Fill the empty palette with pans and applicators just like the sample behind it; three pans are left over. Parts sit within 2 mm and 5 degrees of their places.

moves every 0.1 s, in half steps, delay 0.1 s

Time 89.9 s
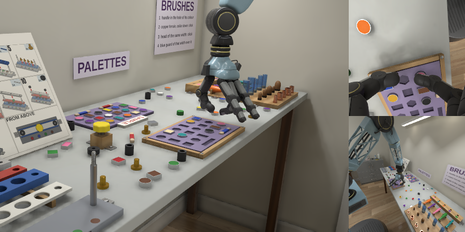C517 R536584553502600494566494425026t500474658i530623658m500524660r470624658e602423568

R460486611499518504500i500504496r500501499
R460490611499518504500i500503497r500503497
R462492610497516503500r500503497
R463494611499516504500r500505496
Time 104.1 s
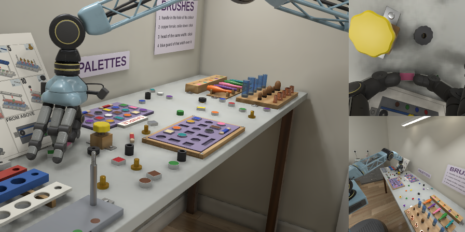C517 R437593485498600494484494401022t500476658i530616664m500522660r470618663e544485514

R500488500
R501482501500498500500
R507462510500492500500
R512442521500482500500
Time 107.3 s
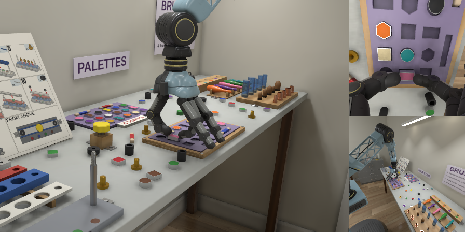C517 R504589500504600497586495449022t500476658i530616664m500522660r470619662e572438542

R501506501
hold
R500500500
hold
Rt500501500m500498499
R500498500t500501500m500499500r500501500
Rt500499500m500501500
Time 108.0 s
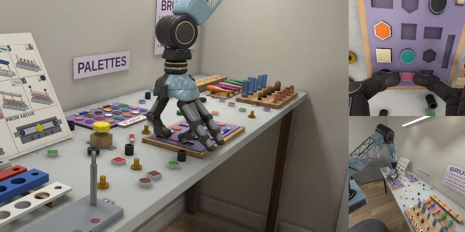C517 R504591500504600497586495449022t500476658i530616664m500522660r470619662e572439542

R500496500
R500494500t500498500m500502500r500499501
R500488500i500504497m500502500r500503498
R497480500i500506495r500504496
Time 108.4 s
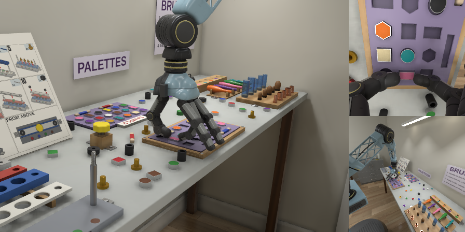C517 R504590500504600497586495449024t500475658i530616664m500522661r470619662e572438542

R483466494500506500500t500499500i500507495r500505496
R462452484499512501500i500505496r500503497
R435442471499518501500r500505496
R414442463499520501500i500501499
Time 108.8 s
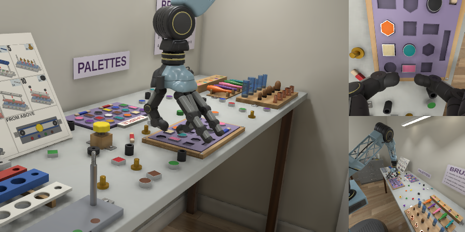C517 R501584499504600497584495446027t500474658i530623658m500524661r470621660e573436542

R403452458496522501500
R396464456497522503500
R393478456497524503500i500503497
R390488453497524503500
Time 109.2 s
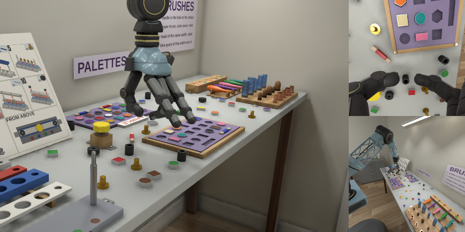C517 R482573492502600494575494434027t500474658i530622660m500524661r470625657e568441537

R390500453497524503500
R392508455499522504500
R393518453498522507500
R395528455498522507500
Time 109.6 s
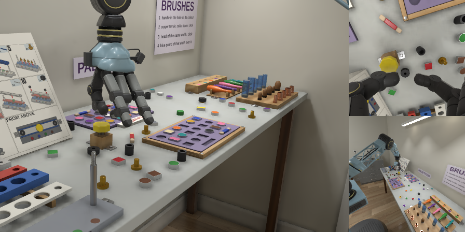C517 R460572482501600492563494423027t500474658i530622659m500524661r470625657e557455527

R399540459497524506500
R406552461499522504500
R424554468500518506500
R444550477500514506500
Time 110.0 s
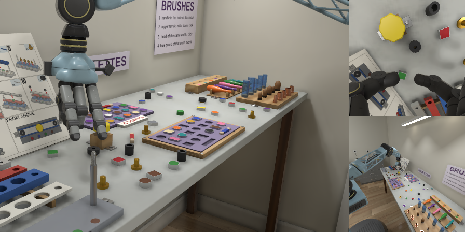C517 R440579474497600491550493414027t500474658i530622659m500524661r470625657e547476516

R469530488
R489514497500504503500
hold
hold
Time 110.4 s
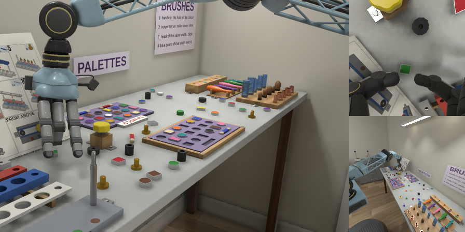C517 R432586470495599491545494411027t500474658i530622659m500524661r470625657e543489509

hold
hold
R500518503
R500534503
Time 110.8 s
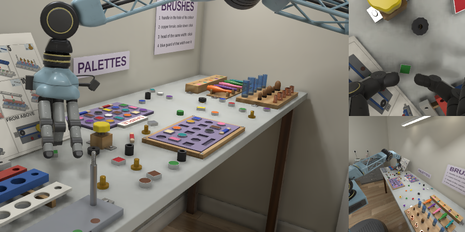C517 R432586470494599491544495411027t500474658i530622659m500524661r470625657e543488510

R499540501
R499526499
R501514499
hold
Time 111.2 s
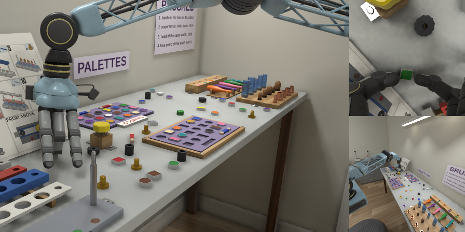C517 R432592471494599491544495411027t500474658i530622659m500524661r470625657e543492509

hold
Rt500502500i500503497m500498500
Rt500505500m500494500
hold
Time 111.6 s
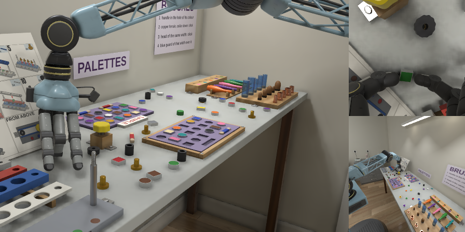C517 R432593471494599491544495411026t500474658i530622659m500524661r470625657e543492509

Rt500504500i500503497m500494500
Rt500503500m500494500
Rt500499499i500503498m500497498r500499501
Ri500501499m500498498r500497503
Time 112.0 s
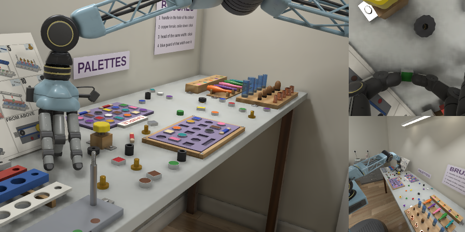C517 R432593471494599491544495411017t500478659i530621660m500518661r470625657e543492509

Rt500500498i500499500r500496504
Rt500502499i500497503m500498499
Ri500495504r500497502
hold
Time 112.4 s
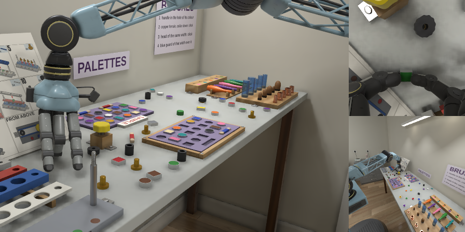C517 R432593471494599491544495411017t500477657i530621660m500517660r470621660e543492509

Rr500498502
R500498500i500498501r500496503
R500496500
R500490500r500499501
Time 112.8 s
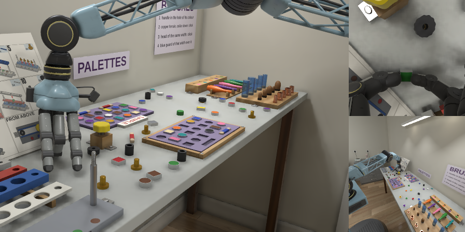C517 R432593471494599491544495411017t500477658i530616664m500517660r470618662e543492509

R500486500r500499500
R507474504500504500500
R521460507500510500500r500499500
R538440513500518500500
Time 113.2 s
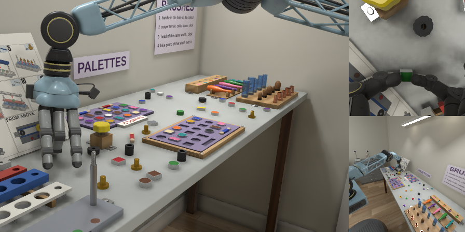C517 R433591471494599491544495410017t500478658i530615664m500517660r470615665e543490510

R555428516500524500500e538388539
R569428522500528500500
R580434525500530500500
R589444528499530499500
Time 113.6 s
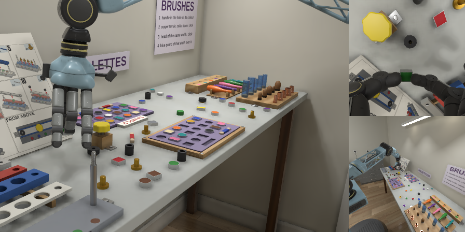C517 R443578474492599492529495405017t500478658i530615664m500517660r470615664e550468516

R594454528500530497500
R597462531500532497500
R601472530500532497500
R603484531500530497500
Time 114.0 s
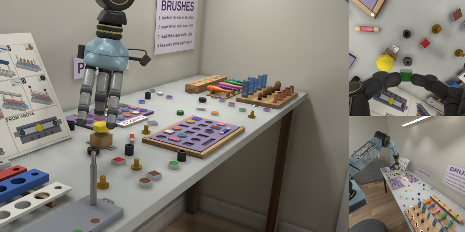C517 R461568479490599494508495400017t500478658i530615664m500517660r470615664e563445521

R604496533500530497500
R603506534500530497500
R603514531499530499500
R600524531501530499500
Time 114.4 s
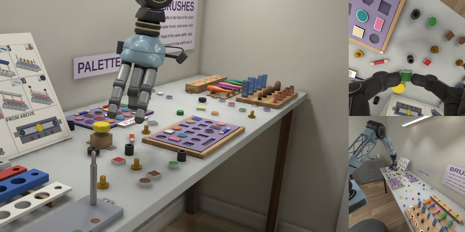C517 R482567486489599495486494401017t500478658i530615664m500517660r470615664e577430522

R596536530501530499500
R590550527501530499500
R583562525500530497500
R570566521500528497500
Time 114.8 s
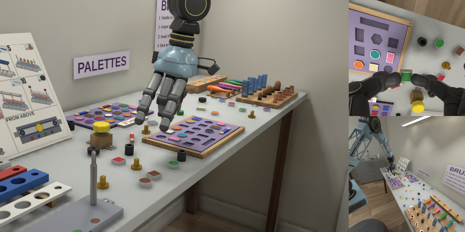C517 R501574491488599498466494406017t500478658i530615664m500517660r470615664e585422519

R551560515500524500500
R531544509500516500500
R515522504
hold
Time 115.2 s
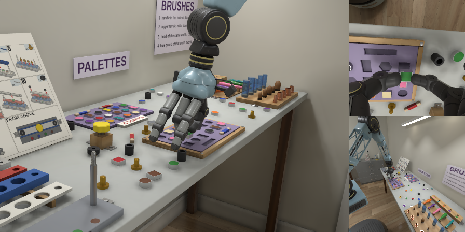C517 R512585495488599499450493413017t500478658i530615664m500517660r470615664e585422515

hold
hold
R500510500
R500520500
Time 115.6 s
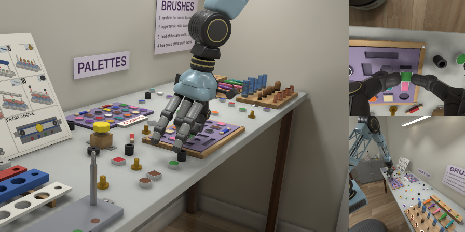C517 R513586495489599499450494414017t500478658i530615664m500517660r470615664e584423515

R500522500
R500516500
R500508500
hold
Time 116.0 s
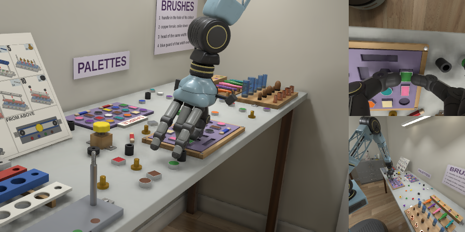C517 R513590495489599499450494414017t500478658i530615664m500517660r470615664e582425514

hold
hold
R500498500t500501500m500499500
Rt500500499m500499500
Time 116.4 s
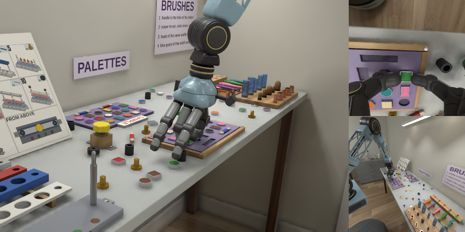C517 R513590495489599499450494414017t500478658i530615664m500517660r470615664e581425514

R500496500t500499500m500501500
R500494500
R500488500t500498500i500502499m500504500r500502499
R500480497500502500500t500499500i500505496m500503500r500505496
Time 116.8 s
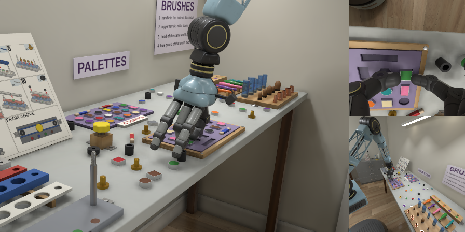C517 R513590495489599499450494414018t500477657i530616664m500518660r470615664e582425514

R493472482499508499500t500496500i500506495m500505500r500507495
R484468463499514496500t500495501i500506495m500506500r500506495
R473470437496520493500r500504497
R466474422494524491500t500498500i500503498r500501499
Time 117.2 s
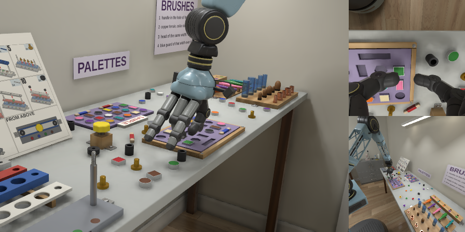C517 R511584490490600499444494417028t500473658i530622659m500524660r470622659e584423513

R462482412494528491500r500504496
R459490409493528493500r500502498
R460500408493528493500r500503497
R460504410492528494500
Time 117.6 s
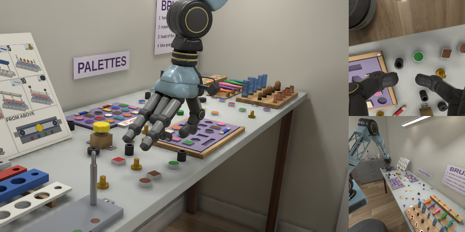C517 R503581472495600496429494430031t500472657i530625657m500526660r470622659e580427506

R460512410493528496500
R462518415493528496500
R470524429493524496500
R478524449493518498500
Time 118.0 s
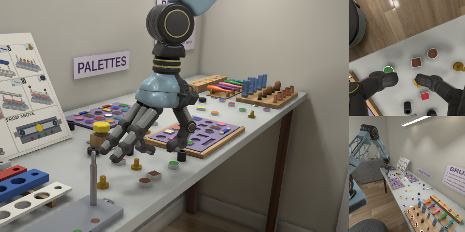C517 R495584454499600492416495445031t500472658i530625657m500526660r470622659e574435497

R489514472
hold
hold
hold
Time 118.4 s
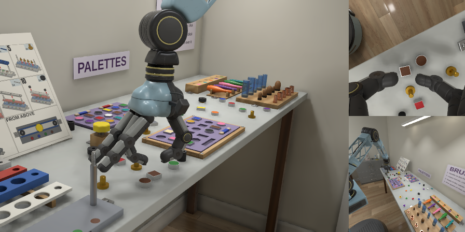C517 R493586449498599490414494450031t500472658i530625657m500526660r470622659e571439493

hold
R499520501500504500500
R500536503500508500500
R500542503
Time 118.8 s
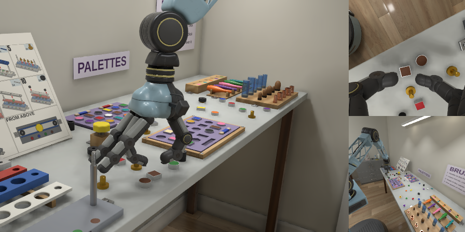C517 R493588449498599490413493452031t500472658i530625657m500526660r470622659e571439493

R500526500
R500512500
hold
hold
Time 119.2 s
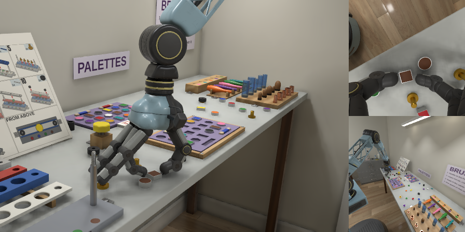C517 R493593449498599490412493453031t500472658i530625657m500526660r470622659e568443492

Rt500502501m500498500r500502498
Rt500505501m500495500
Rt500505500m500495500
Rt500504500m500495500r500503497
Rt500503500m500495500
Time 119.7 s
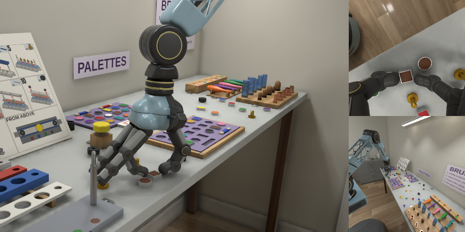C517 R493593449498599490412493453024t500475658i530625657m500522660r470621660e568443492

Rt500503500m500495500
Rt500504500m500498500
Rt500500499i500499501m500498499r500503497
Ri500497502m500498498r500501499
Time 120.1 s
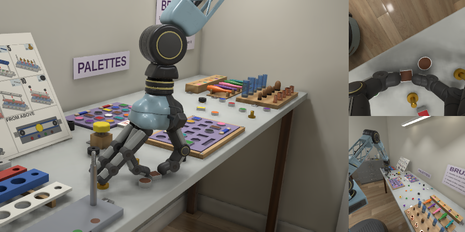C517 R493593449498599490412493453018t500478659i530625657m500519661r470621661e568443492

Ri500497503r500500499
Rt500501499i500497502m500497499r500501499
Ri500495504r500502499
hold
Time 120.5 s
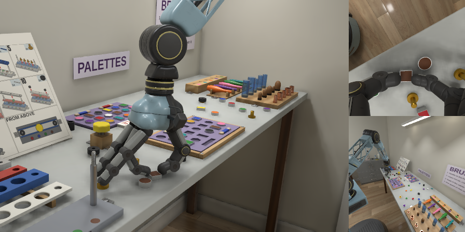C517 R493593449498599490412493453018t500477658i530621660m500518660r470617664e568443492

Ri500496503r500502498
Rr500499500
Rr500497502
hold
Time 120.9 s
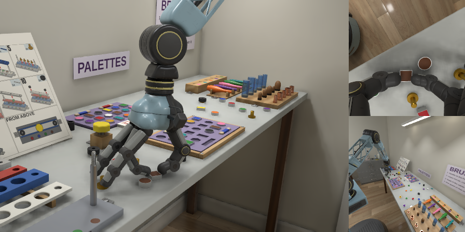C517 R493593449498599490412493453017t500477658i530616664m500518660r470618662e568443492

R500496500
R500492500
R500486500r500499501
R505480514500496500500
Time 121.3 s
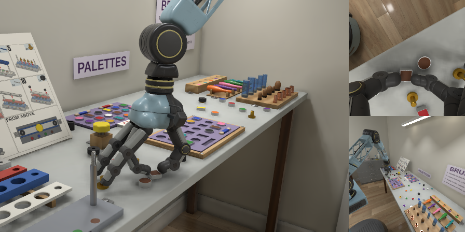C517 R493592449498599490412493453017t500477658i530616664m500517660r470616664e569442492

R512472538499486499500
R519468568499476499500t500502499
R526468592500468500500
R532472608500462500500
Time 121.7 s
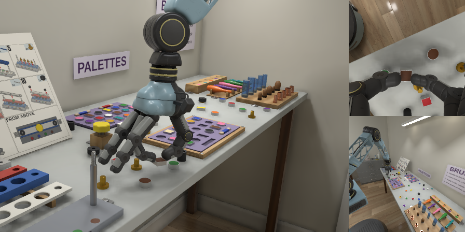C517 R495587458499599489418493443017t500477658i530616664m500517660r470616664e571438498

R534476612500460500500
R534484615500462497500
R535490614500462497500
R535494614501466499500
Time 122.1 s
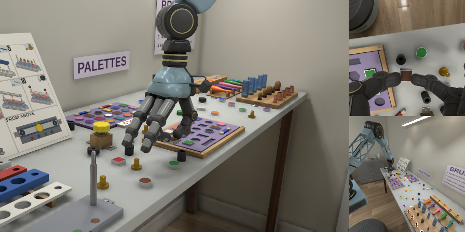C517 R503583481502599490436493423017t500477658i530616664m500517660r470616664e575431515

R534498615501476499500
R534504612501486499500
R534512612
R533516602
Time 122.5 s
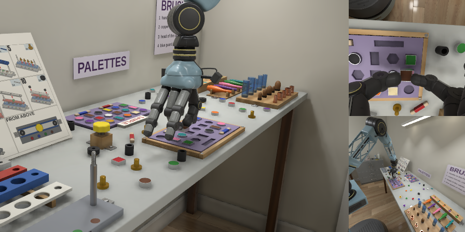C517 R510583504504600491449494414017t500477658i530616664m500517660r470616664e580427530

R524518582
R515514553
R507508524
hold
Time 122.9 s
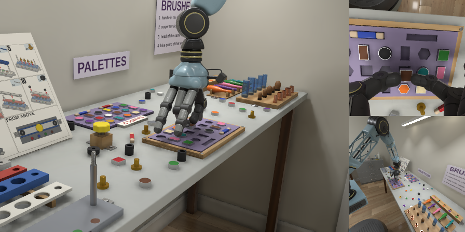C517 R514586519504599491449494414017t500477658i530616664m500517660r470616664e582427539

R501500499500500500500
hold
R500500500
hold
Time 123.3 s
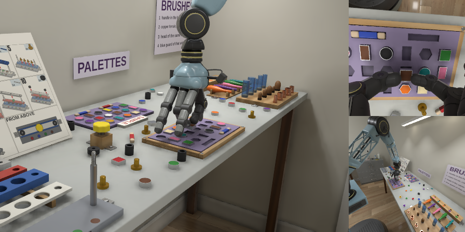C517 R515586519504599491449494414017t500477658i530616664m500517660r470616664e582427540

R497508500
R496514501
R497518500
R500516500
R500512500
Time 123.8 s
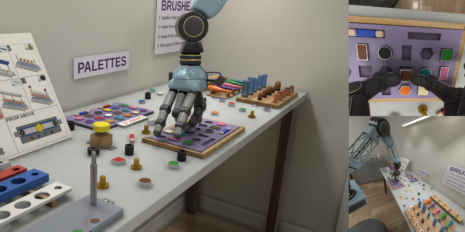C517 R514589519504599491449494414017t500477658i530616664m500517660r470616664e581428540

R500508500
R500504500
hold
hold
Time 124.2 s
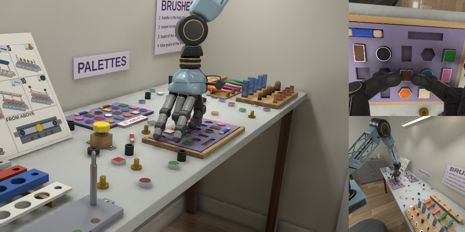C517 R514591519504599491449494414017t500477658i530616664m500517660r470616664e580429540

R500498500t500501500
Rm500499500
R500496500t500499500m500501500
R500494500
R500488500t500498500m500502500
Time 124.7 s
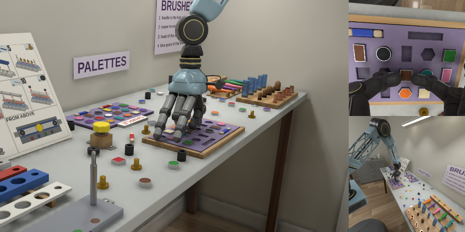C517 R514590519504599491449494414017t500477658i530616664m500517660r470616664e580429540

R501482504t500499500i500504497m500503500r500504497
R494478525500498503500t500496500i500506495m500506500r500506495
R488478551501494504500t500493500i500507494m500508500r500507494
R480480580501490507500t500494500i500505496m500507500
